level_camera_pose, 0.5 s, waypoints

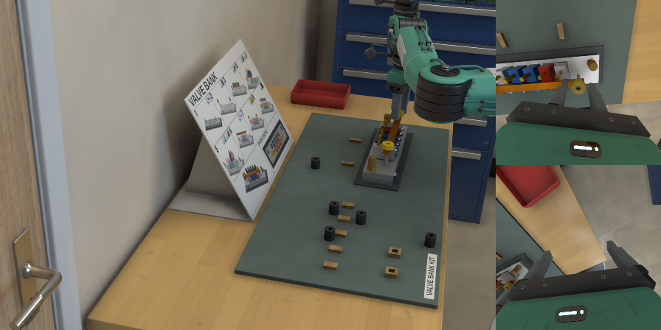R 451 686 2039, 0 100 0, 57 0 82, 110. L 402 739 1751, -1 100 0, 54 0 84, 40. Base. Camera 837, 1 46 89, 100 -2 0
R613671760500600500557500582110 L601685688499600500554500584040 B500500500

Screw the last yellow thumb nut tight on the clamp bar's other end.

L600685688499600500449499586040
